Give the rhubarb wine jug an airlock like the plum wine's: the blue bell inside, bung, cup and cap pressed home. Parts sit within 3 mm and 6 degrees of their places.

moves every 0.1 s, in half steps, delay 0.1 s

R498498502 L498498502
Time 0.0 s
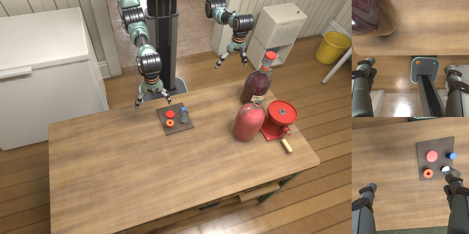C555 R484705411500600500597500526126t500425646i512574647m488574647e460652487 L579705478500600500403500474126t500575645i512426647m488426647e560673550

B502497496
B506490484
B511481468
B515472454
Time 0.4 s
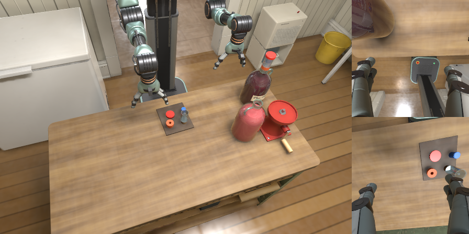C555 R474704409499600500598501521126t500425646i512574647m488574647e453652485 L573705471499600500402499479126t500575645i512426647m488426647e555673544

B519464443
B522457433
B523456430
R501496506 B522456428
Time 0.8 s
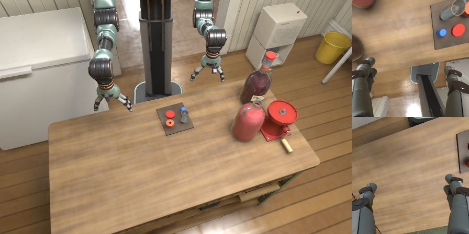C555 R427706402500600501600500503126t500425646i512574647m488574647e422652482 L536705444500600500400500498126t500575645i512426647m488426647e534672520

B521458432
B519463440
B516469449
B511478464
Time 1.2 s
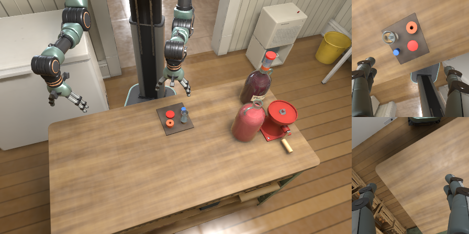C555 R383705405500600500599500484126t500425646i512574647m488574647e393652485 L497705427500600500401500516126t500575645i512426647m488426647e510673502

B506488481
hold
hold
hold
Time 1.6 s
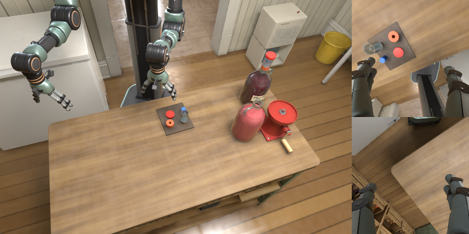C555 R376705407500600500598500481126t500425646i512574647m488574647e388652486 L491705425500600500402500519126t500575645i512426647m488426647e506673499

hold
hold
hold
hold
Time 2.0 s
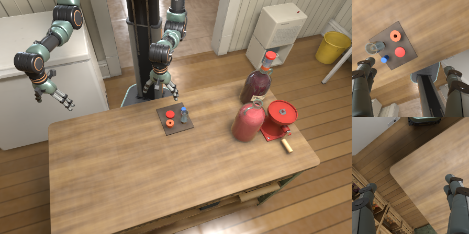C555 R376705407500600501598500481126t500425646i512574647m488574647e388652486 L491705425500600500402500519126t500575645i512426647m488426647e505673499

hold
hold
hold
L505510495500502500500t500492500i500508500m500508500
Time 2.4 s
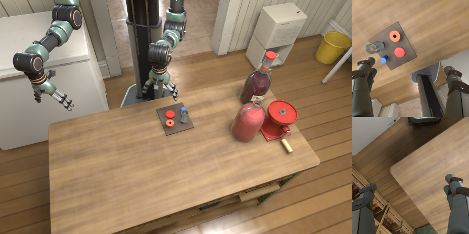C555 R376705407500600500598500481126t500425646i512574647m488574647e388652486 L491705425500600500402500519126t500575645i512426647m488426647e505673499

L509522487500504500500t500488500i500512500m500512500
L517540476500510500500t500489500i500512500m500512500
L526554467498514500500t500491500i500511500m500511500
L530562462498518500500t500493500i500511500m500511500
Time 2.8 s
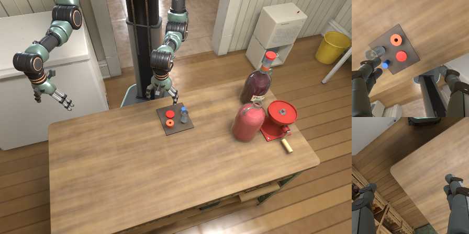C555 R376705407500600500598500481126t500425646i512574647m488574647e388652486 L494714420500600500403500526106t500563646i512440647m488440647e510672496

L532566460498522500500t500494500i500511500m500511500
L530566460498520500500t500494500i500511500m500511500
L526558465498516500500t500494500i500511500m500511500
L522540477500510500500t500493500i500511500m500511500
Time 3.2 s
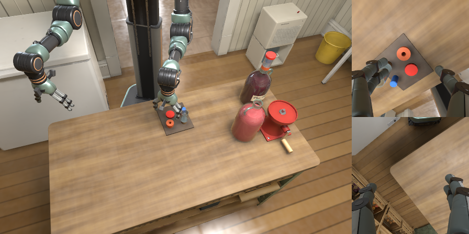C555 R376705407500600500598500481126t500425646i512574647m488574647e388652486 L501728411500600500408500539085t500555646i512453647m488453647e514670490

L515524488500506500500t500492500i500511500m500511500
L507510495t500491500i500512500m500512500
Lt500491500i500505500m500505500
Lt500491500i500505500m500505500
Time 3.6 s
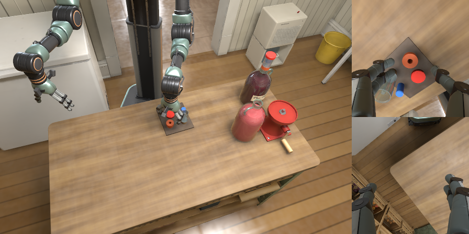C555 R376705407500600500598500481126t500425646i512574647m488574647e388652486 L503731409500600500409500542063t500545646i512465647m488465647e515669488

Lt500491500i500504500m500504500
Lt500497500i500501500m500501500
Lt500491498i500509498m500509498
Lt500496500i500501500m500501500
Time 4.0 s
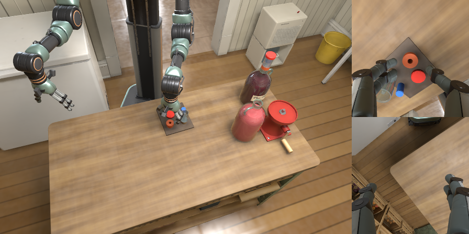C555 R376705407500600501598500481126t500425646i512574647m488574647e388652486 L503731409500600500409500542053t500538646i512468647m488468647e515669488

L498496504t500495500
hold
Li500499500m500499500
hold
hold
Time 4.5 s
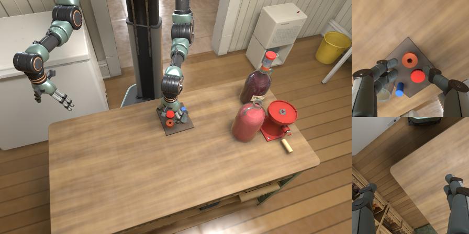C555 R376705407500600500598500481126t500425646i512574647m488574647e388652486 L503731409500600500409500542047t500533646i512469647m488469647e515669488

L498510502
L498524502
L498534502
L498536500t500495500i500504500m500504500
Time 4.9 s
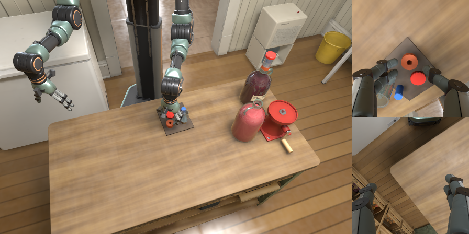C555 R376705407500600500598500481126t500425646i512574647m488574647e388652486 L502736409500600500409500542047t500533646i512469647m488469647e514669488

L498532502i500505500m500505500
L498524502t500494500i500505500m500505500
L500514504t500494500i500505500m500505500
Lt500494500i500505500m500505500
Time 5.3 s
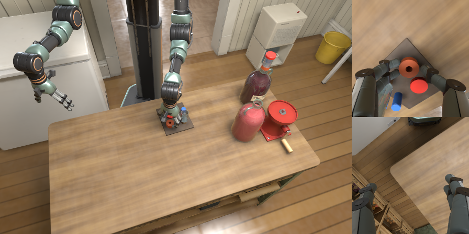C555 R376705407500600501598500481126t500425646i512574647m488574647e388652486 L502742409500600500409500542036t500526646i512474647m488474647e513669487

Lt500494500i500505500m500505500
L500498502t500494498i500504499m500504499
Lt500482493i500513496m500513496
Lt500472487i500522492m500522492
Lt500469485i500524491m500524491
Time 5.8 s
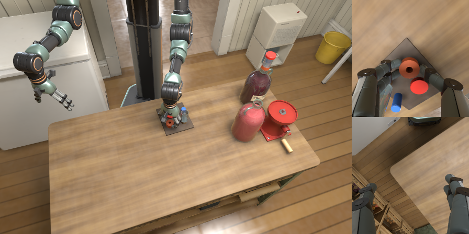C555 R376705407500600501598500481126t500425646i512574647m488574647e388652486 L502742409500600500409500542030t500523645i512476647m488476647e513669487

Li500525490m500525490
Li500525490
hold
L500496502
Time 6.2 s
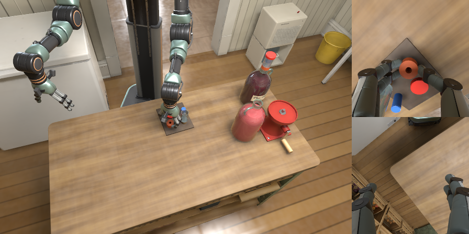C555 R376705407500600501598500481126t500425646i512574647m488574647e388652486 L502742409500600500409500542026t500520644i512477646m488477646e513669487

L500488502502500496500
L500478500505500491500
L500468496510500483500
L503460492515500476500
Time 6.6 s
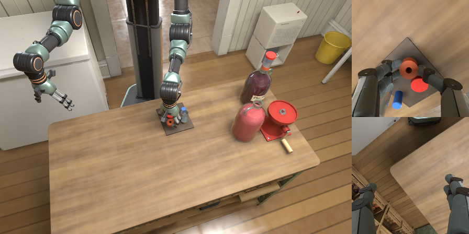C555 R376705407500600500598500481126t500425646i512574647m488574647e388652486 L503739409504600503409503542026t500520644i512478646m488477646e510668485

L516446482515500474500
L531430472513500476500
L551424470508502485500
L570426476502502496500
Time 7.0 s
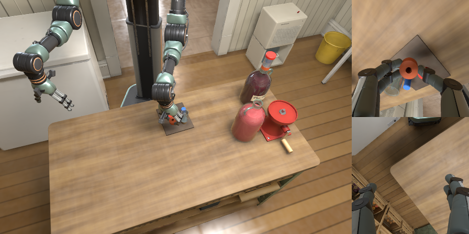C555 R376705407500600501598500481126t500425646i512574647m488574647e388652486 L507727405521597513411514543026t500520644i512478646m488477646e508662475

L583430486496500502500
L587434500493500505500
L590438510493500507500
L588442516495500507500
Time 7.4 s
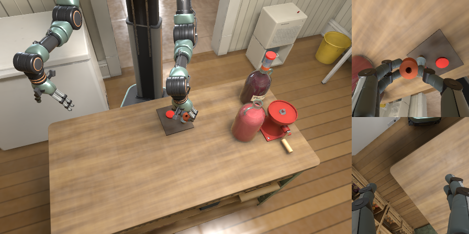C555 R376705407500600501598500481126t500425646i512574647m488574647e388652486 L525712402520598510411514543026t500520644i512478646m488477646e524661476

L591442518495500507500
L589442518493500507500
L588442516493500507500
L590440516493500507500
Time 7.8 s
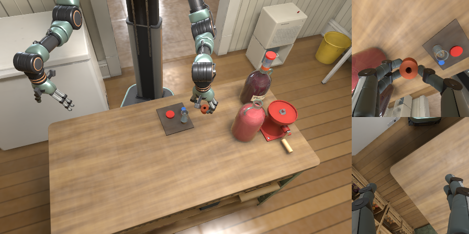C555 R376705407500600501598500481126t500425646i512574647m488574647e388652486 L544700405515599505410511542026t500520644i512478646m488478646e546656482

L588442514495500507500
L590440512495500505500
L590442510495500505500
L590446510495500507500
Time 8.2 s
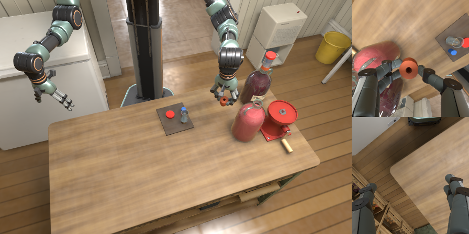C555 R376705407500600501598500481126t500425646i512574647m488574647e388652486 L564688408511599500410510542026t500520644i512478646m488478646e566641487

L592450511497500506500
L594456513496500504500
L594468511499500506500
L588480512501500506500
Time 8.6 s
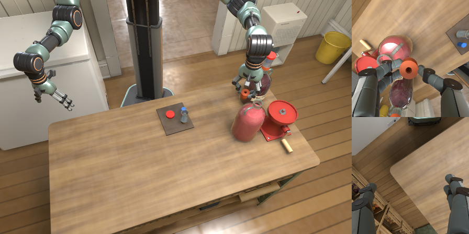C555 R376705407500600501598500481126t500425646i512574647m488574647e388652486 L585678410506600498409507542026t500520644i512478646m488478646e578626491

L565492508500500504500
L541498505500500502500
L519500504
hold
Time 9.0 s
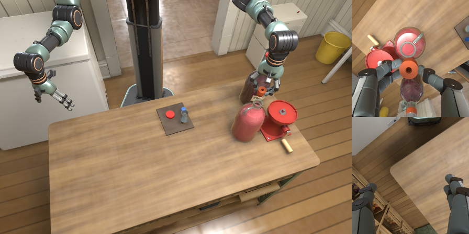C555 R376705407500600501598500481126t500425646i512574647m488574647e388652486 L598677411503600498409503542026t500520644i512478646m488478646e578624490

hold
hold
L498496504500500500500
hold
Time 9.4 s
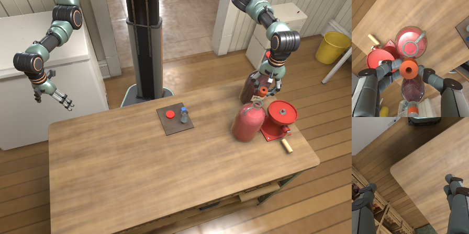C555 R376705407500600500598500481126t500425646i512574647m488574647e388652486 L598678411503600498409503542026t500520644i512478646m488478646e578624490

L496498498t500470485i500527488m500527489
L491500489t500469484i500528488
L488502479m500528489
L485508474
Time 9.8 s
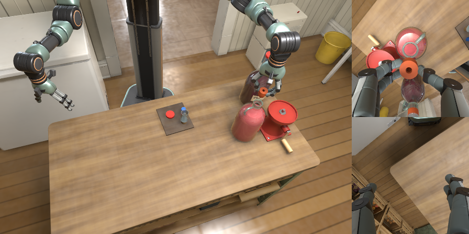C555 R376705407500600500598500481126t500425646i512574647m488574647e388652486 L597678409503600498409503542025t500520644i512478646m488478646e575627486

L487512477
L491516489
L496516498
L498518504
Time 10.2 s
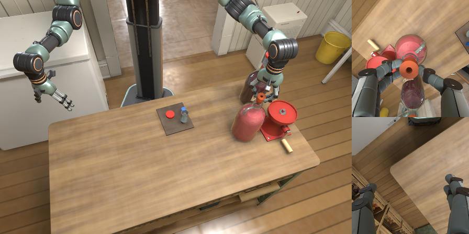C555 R376705407500600501598500481126t500425646i512574647m488574647e388652486 L595681404503600499409503542026t500521644i512478646m488478646e571630481

L498518504500500500500
L498518504
L498516502
L498516502
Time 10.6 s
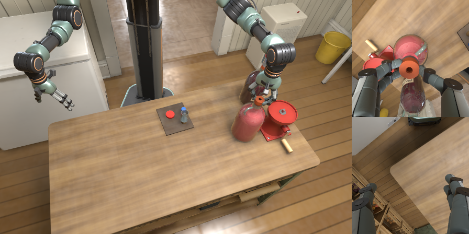C555 R376705407500600501598500481126t500425646i512574647m488574647e388652486 L595686404502600499409503542027t500522645i512477646m488477646e570632481

L498518502
L500526504
L502532502
L502540502t500466482i500528489m500528489
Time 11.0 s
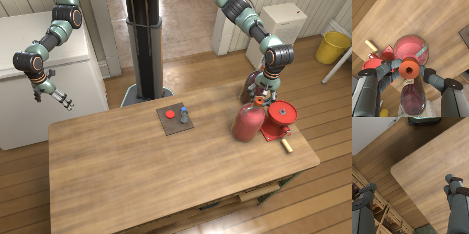C555 R376705408500600500598500481126t500425646i512574647m488574647e388652485 L595687404503600498409504542028t500522645i512477646m488477646e569632480

L502542502
L504540502
hold
L504540502
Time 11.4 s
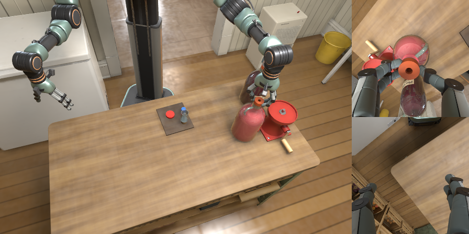C555 R375705408500600500598500481126t500425646i512574647m488574647e388652485 L595687404504600497409505542028t500522644i512477646m488477646e568633480

hold
L504532502
L502520502
L502508502
L500496504
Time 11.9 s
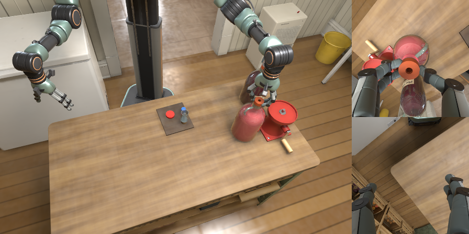C555 R376705407500600500598500481126t500425646i512574647m488574647e388652485 L595687404503600498409504542028t500523644i512477646m488477646e569632480

L498490504
hold
hold
hold
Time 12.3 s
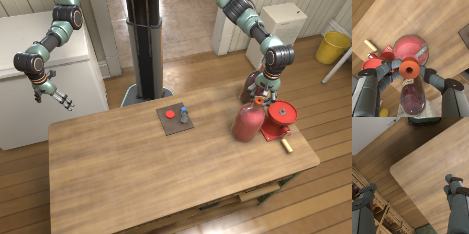C555 R376705407500600501598500481126t500425646i512574647m488574647e388652486 L595687404503600499409503542029t500523644i512477646m488477646e570632481

hold
L496496504
hold
hold
hold
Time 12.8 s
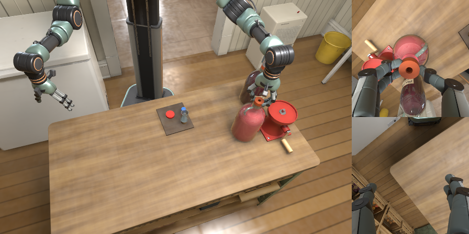C555 R376705407500600501598500481126t500425646i512574647m488574647e388652486 L595687404503600499409503542029t500523644i512477646m488477646e570632481

L496496504500500500500
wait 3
L498494504t500474489i500520493m500520493
L498492504500502502500t500492498i500506499m500506499
Lt500501500i500499500m500499500
L498492504500500500500t500502500i500498500m500498500
Lt500503500i500497500m500497500
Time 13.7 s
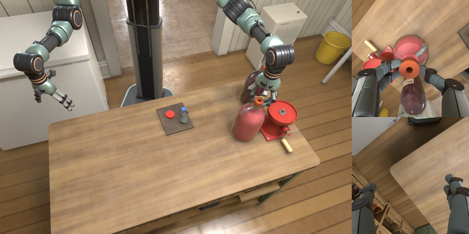C555 R376705407500600501598500481126t500425646i512574647m488574647e388652486 L595686404502600499409503542033t500525645i512475647m488475647e570632481

L498492504t500503500i500496500m500496500
L498480504t500507500i500494500m500493500
L495466505t500505500m500495500
L477456507499500494500t500504500i500497500
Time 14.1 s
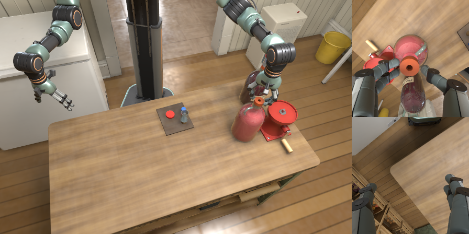C555 R376705407500600501598500481126t500425646i512574647m488574647e388652486 L595682404503600499409503542045t500531645i512470647m488469647e570630481

L451456514499500488500
L424478519499500488500
L406508523
L398532522
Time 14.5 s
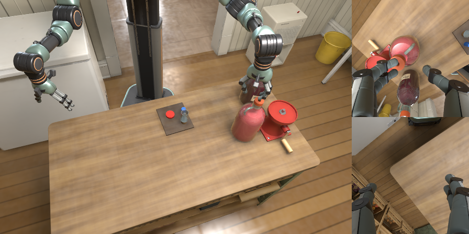C555 R376705407500600500598500481126t500425646i512574647m488574647e388652486 L581679407510599498410510542047t500532645i512469647m488468647e573632487

L404544519
L410552519502498502500
L412558518502500504500
L412562518501500506500
